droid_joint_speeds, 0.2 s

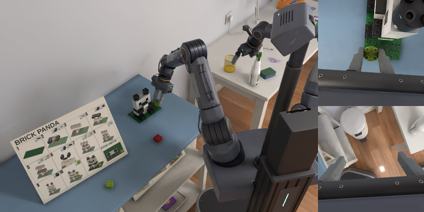R joints -11 21 16 96 -32 53 20, 509 -82 219, 37 13 -92, 33 -95 -1, 110. L joints -10 40 -31 89 -26 61 125, 460 386 54, -23 34 -91, 83 56 0, 30. Torso joints 413. Base. Camera -792 570 1193, 72 -11 -68, -18 -98 -3

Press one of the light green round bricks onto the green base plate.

[0.00, 0.00, 0.00, 0.00, 0.00, 0.00, 0.00, 0.00, 0.04, 0.09, 0.00, 0.02, 0.01, -0.11, 0.03, 1.00, 0.000, 0.000, 0.000, 0.00]
